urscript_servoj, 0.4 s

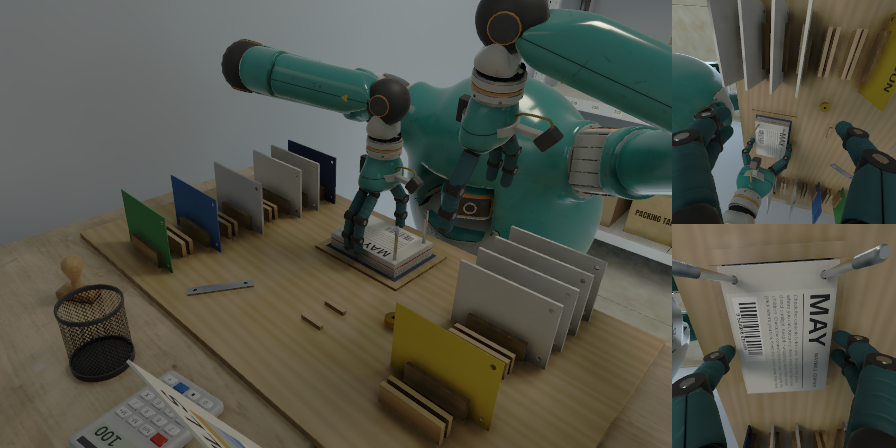R joints 129 51 -74 129 108 -86 106, 329 -36 53, 1 0 -100, 100 1 1, 109, tips 0 -64 146, 12 62 147, -12 62 147. L joints 134 77 -66 107 -47 106 74, 386 173 215, -17 -13 -98, 98 5 -18, 116, tips 0 67 145, 12 -66 147, -12 -66 146. Torso joints 375. Base. Camera 962 488 512, -62 -62 -48, -71 70 2
servoj([2.2506, 0.8988, -1.2980, 2.2553, 1.8831, -1.4985, 1.8455]) # right
rq_move(35) # right
set_thumb([0.000, -0.064, 0.146]) # right
set_index([0.012, 0.062, 0.147]) # right
set_middle([-0.012, 0.062, 0.147]) # right
servoj([2.3355, 1.3488, -1.1599, 1.8682, -0.8225, 1.8496, 1.2926]) # left
rq_move(20) # left
set_thumb([0.000, 0.067, 0.145]) # left
set_index([0.012, -0.066, 0.147]) # left
set_middle([-0.012, -0.066, 0.146]) # left
set_torso([0.375])
set_base([0.000, 0.000, 0.0000])

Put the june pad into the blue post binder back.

servoj([2.2590, 0.9017, -1.2897, 2.2504, 1.8969, -1.5055, 1.8422]) # right
rq_move(20) # right
set_thumb([0.000, -0.068, 0.146]) # right
set_index([0.012, 0.066, 0.146]) # right
set_middle([-0.012, 0.066, 0.146]) # right
rq_move(21) # left
set_thumb([0.000, 0.066, 0.146]) # left
set_index([0.012, -0.066, 0.146]) # left
set_middle([-0.012, -0.066, 0.147]) # left
